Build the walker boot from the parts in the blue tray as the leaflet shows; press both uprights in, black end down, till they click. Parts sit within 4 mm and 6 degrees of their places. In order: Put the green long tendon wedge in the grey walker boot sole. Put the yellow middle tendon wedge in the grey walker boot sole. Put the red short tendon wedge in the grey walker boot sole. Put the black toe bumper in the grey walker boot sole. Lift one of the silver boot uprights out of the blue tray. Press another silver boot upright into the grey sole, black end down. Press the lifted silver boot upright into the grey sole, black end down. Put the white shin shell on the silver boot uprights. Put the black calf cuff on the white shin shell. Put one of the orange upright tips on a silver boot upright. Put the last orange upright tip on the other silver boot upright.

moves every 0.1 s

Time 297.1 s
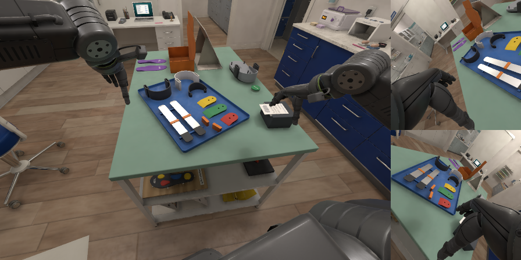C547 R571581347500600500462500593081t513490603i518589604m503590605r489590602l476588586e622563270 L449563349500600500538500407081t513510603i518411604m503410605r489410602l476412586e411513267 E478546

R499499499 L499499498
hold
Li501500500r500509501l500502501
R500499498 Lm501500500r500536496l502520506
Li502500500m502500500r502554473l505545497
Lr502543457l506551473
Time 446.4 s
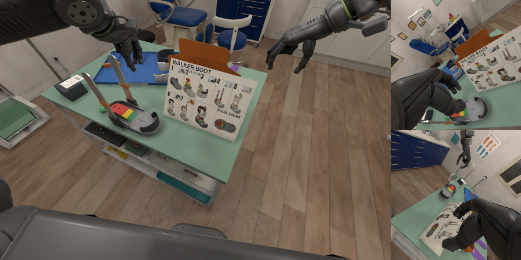C554 R560560346500600500407500536054t512506605i520572606m505573605r491534555l482533550e613534275 L457562353500600500492500400024t513479604i520443606m506443605r491466556l482468550e392526288 E508554

B503440524
B502442523
B502445522
B502448521
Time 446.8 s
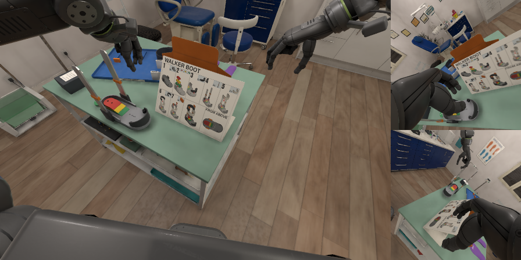C554 R560560346500600500407500536054t512506605i520572606m505573605r491534555l482533550e613534275 L457562353500600500492500400024t513479604i520443606m506443605r491466556l482468550e392526288 E508554

B502450520
B502453519
B502456518
B502459516
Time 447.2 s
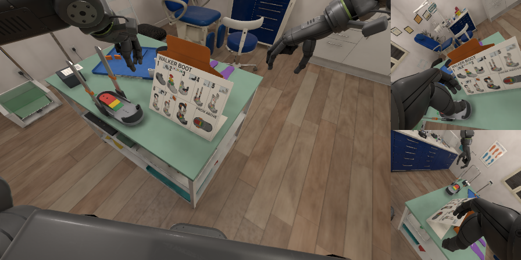C554 R560560346500600500407500536054t512506605i520572606m505573605r491534555l482533550e613534275 L457562353500600500492500400024t513479604i520443606m506443605r491466556l482468550e391526288 E508554

B501463515
B501466514
B501469512
B501473511
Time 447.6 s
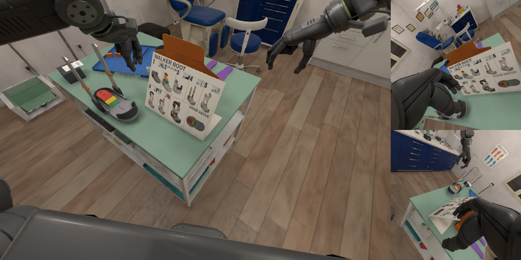C554 R560560346500600500407500536054t512506605i520572606m505573605r491534555l482533550e613534275 L457562353500600500492500400024t513479604i520443606m506443605r491466556l482468550e392526288 E508554

B501477509
B500481508
B500484506
B500488505
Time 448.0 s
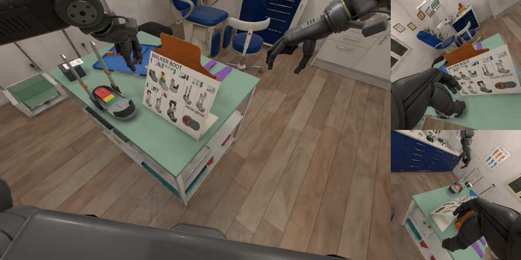C554 R560560346500600500407500536054t512506605i520572606m505573605r491534555l482533550e613534275 L457562353500600500492500400024t513479604i520443606m506443605r491466556l482468550e391526288 E508554

B500492503
hold
B501498501
B502497502
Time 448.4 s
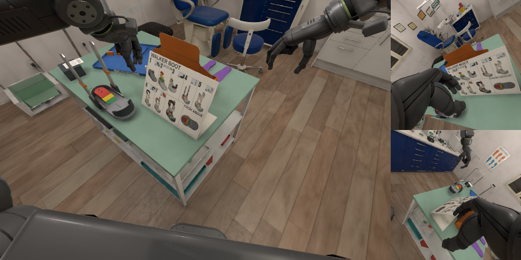C554 R560560346500600500407500536054t512506605i520572606m505573605r491534555l482533550e613534275 L457562353500600500492500400024t513479604i520443606m506443605r491466556l482468550e392526288 E508554

B504495503
B506492504
B508488505
B509485506
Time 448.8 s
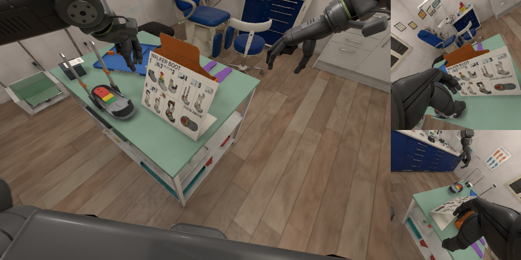C554 R560559346500600500407500536054t512506605i520572606m505573605r491534555l482533550e614534275 L458562353500600500492500400024t513479604i520443606m506443605r491466556l482468550e393526288 E508554

B511482508
B513480510
B515477511
B517475512
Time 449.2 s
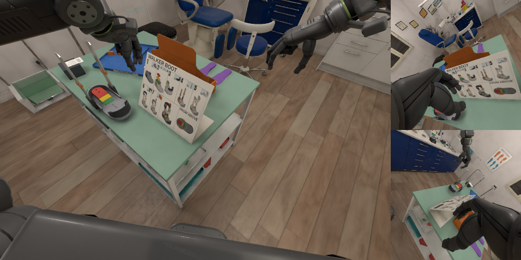C554 R560559346500600500407500536054t512506605i520572606m505573605r491534555l482533550e614534275 L458562353500600500492500400024t513479604i520443606m506443605r491466556l482468550e392526288 E508554

B519472513
B521469514
B522466515
B524464516
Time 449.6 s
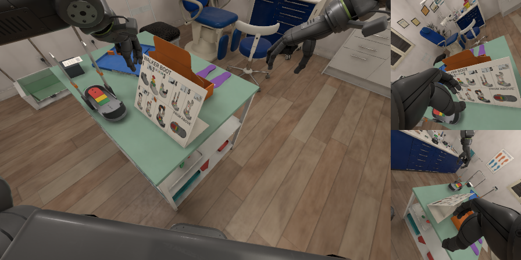C554 R560560346500600500407500536054t512506605i520572606m505573605r491534555l482533550e614534275 L458562353500600500492500400024t513479604i520443606m506443605r491466556l482468550e392526288 E508554

B525462518
B527460519
B529458520
B530455521
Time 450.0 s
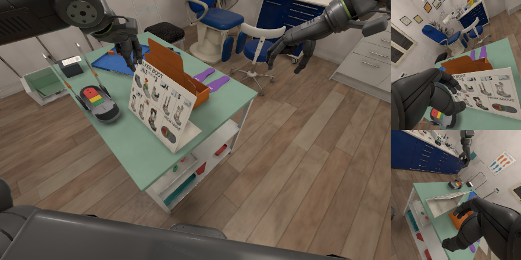C554 R560559346500600500407500536054t512506605i520572606m505573605r491534555l482533550e614534276 L458562353500600500492500400024t513479604i520443606m506443605r491466556l482468550e392526289 E508554

L501500500 B531453522
B533451523
B534450523
B535448524
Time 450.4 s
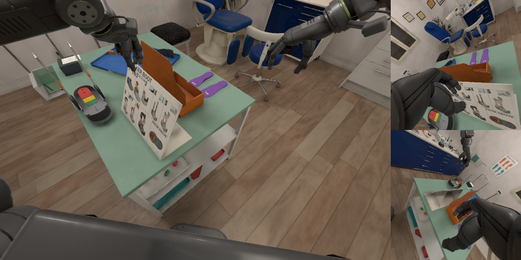C554 R560560346500600500407500536054t512506605i520572606m505573605r491534555l482533550e613534275 L458562353500600500492500400024t513479604i520443606m506443605r491466556l482468550e392526288 E508554

B536446525
B538445526
B539444527
B539442527
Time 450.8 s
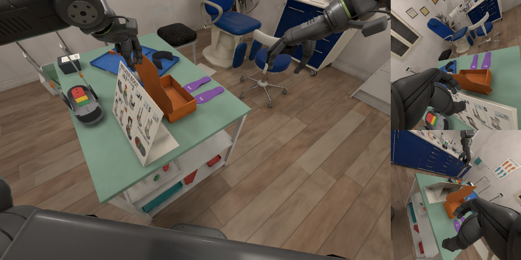C554 R560560346500600500407500536054t512506605i520572606m505573605r491534555l482533550e613534275 L458562353500600500492500400024t513479604i520443606m506443605r491466556l482468550e392526289 E508554

B540441527
B541440528
B542439529
B542438529
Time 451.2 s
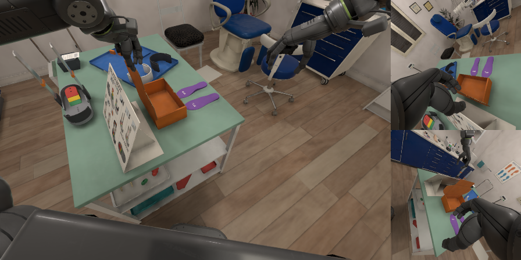C554 R560560346500600500407500536054t512506605i520572606m505573605r491534555l482533550e613534275 L458562353500600500492500400024t513479604i520443606m506443605r491466556l482468550e392526289 E508554

B542438529
B543438529
B543437529
B543436530
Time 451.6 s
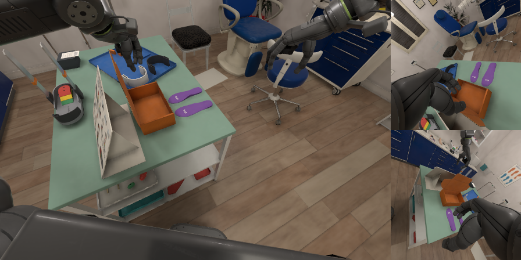C554 R560560346500600500407500536054t512506605i520572606m505573605r491534555l482533550e613534275 L458562353500600500492500400024t513479604i520443606m506443605r491466556l482468550e392526288 E508554

B543436530
B544437530
B544437530
B543437530
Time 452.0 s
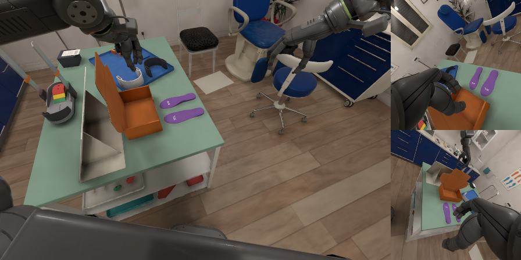C554 R560560346500600500407500536054t512506605i520572606m505573605r491534555l482533550e613534275 L457562353500600500492500400024t513479604i520443606m506443605r491466556l482468550e392526289 E508554

B542438529
B542438529
B542438529
B542439528
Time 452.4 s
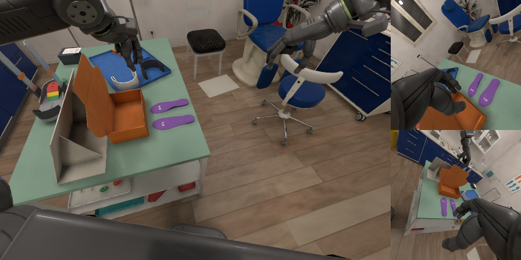C554 R560560346500600500407500536054t512506605i520572606m505573605r491534555l482533550e613534275 L458562353500600500492500400024t513479604i520443606m506443605r491466556l482468550e392526288 E508554

B541441527
B540442527
B539442527
B538443527
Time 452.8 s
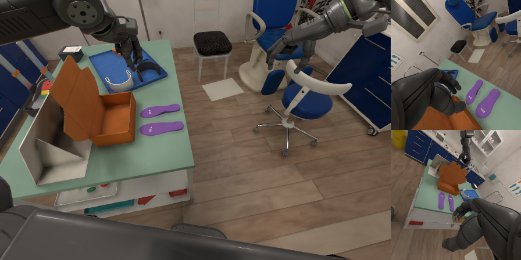C554 R560560346500600500407500536054t512506605i520572606m505573605r491534555l482533550e613534275 L458562353500600500492500400024t513479604i520443606m506443605r491466556l482468550e392526288 E508554

B537445526
B536447525
R499499499 B535448524
B534450523
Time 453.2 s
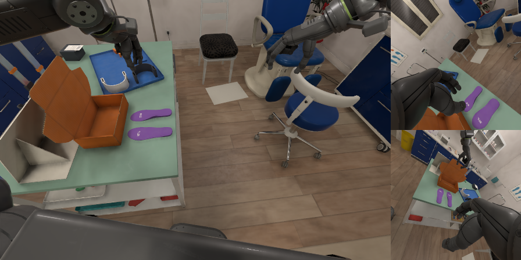C554 R560560346500600500407500536054t512506605i520572606m505573605r491534555l482533550e613534275 L457562353500600500492500400024t513479604i520443606m506443605r491466556l482468550e392526288 E508554

B533452523
B531454522
B530456521
B528458519
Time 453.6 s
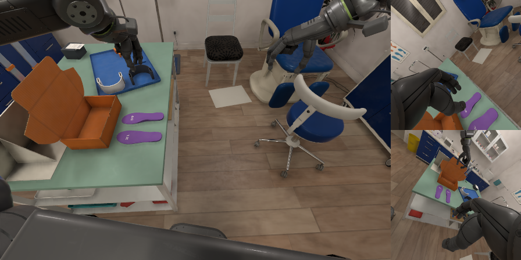C554 R560560346500600500407500536054t512506605i520572606m505573605r491534555l482533550e613534275 L457562353500600500492500400024t513479604i520443606m506443605r491466556l482468550e392526288 E508554

B527460518
B525462518
B523464517
B522467515
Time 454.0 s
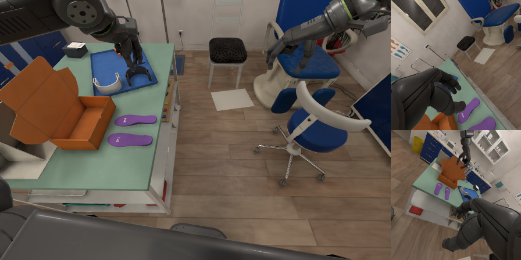C554 R560560346500600500407500536054t512506605i520572606m505573605r491534555l482533550e613534275 L457562353500600500492500400024t513479604i520443606m506443605r491466556l482468550e392526288 E508554

B520470514
B518473513
B517475512
B515477510
